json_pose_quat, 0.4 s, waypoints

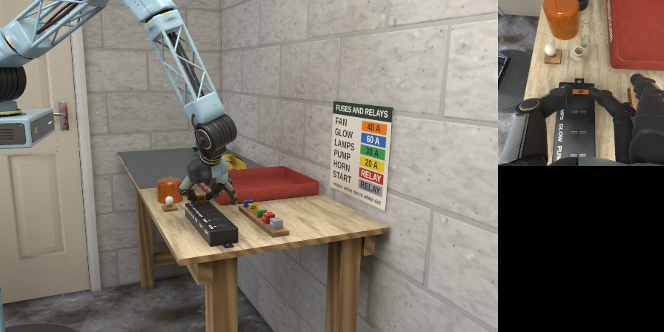R 632 -117 68, -6 63 -77, 99 12 3, 22, tips 0 -25 175, 30 95 176, 0 20 177, -30 95 176. Base. Camera 466 -1390 434, 23 95 -21, 97 -24 0
{"arm": {"position": [0.632, -0.117, 0.068], "rotation": [0.243, -0.620, -0.709, -0.232], "gripper": 0.022, "thumb": [0.000, -0.025, 0.175], "index": [0.030, 0.095, 0.176], "middle": [0.000, 0.020, 0.177], "ring": [-0.030, 0.095, 0.176]}, "base": [0.000, 0.000, 0.000]}

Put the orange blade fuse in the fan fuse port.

{"arm": {"position": [0.632, -0.117, 0.067], "rotation": [0.243, -0.620, -0.710, -0.232], "thumb": [0.000, -0.026, 0.175], "index": [0.030, 0.096, 0.175], "middle": [0.000, 0.022, 0.177], "ring": [-0.030, 0.096, 0.175]}}
